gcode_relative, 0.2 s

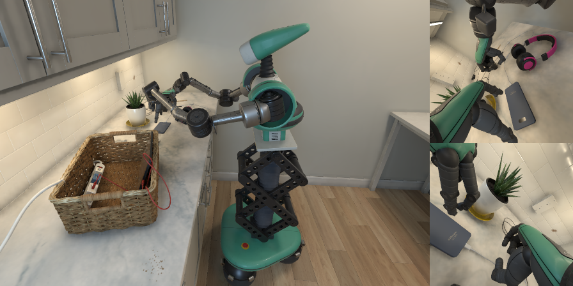R 583 -246 997, 8 -20 -98, 99 -8 10, 15, tips 17 26 106, 17 68 108, 6 43 74, -10 40 66, -21 39 59. L 596 -63 1007, 14 -7 -99, -7 99 -8, 91, tips 15 7 124, 23 -97 127, 6 -101 125, -10 -40 67, -21 -39 59. Base. Camera 211 1142 1494, 5 -88 -47, -100 -6 1

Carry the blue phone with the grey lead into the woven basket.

T1 G91 G1 X-8.7 Y-33.6 Z5.4 A0.8 B-0.1 C0.4 S14.9
T2 G91 G1 X-0.2 Y-3.3 Z-2.5 A-0.1 B1.1 C8.1 S85.5
T2 M100 (thumb) -0.1 -2.9 0.2
T2 M100 (middle) 0.2 3.6 -0.3
